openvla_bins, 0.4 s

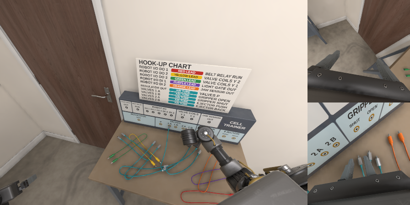R 256 251 810, 37 36 86, 75 42 -50, 30. L -563 339 504, -34 18 92, 87 -32 38, 110. Base. Head -22 40. Camera 1627, 0 -77 -64

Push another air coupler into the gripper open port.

124 155 147 128 119 120 69 128 128 128 128 128 128 255 128 128 128 128 128
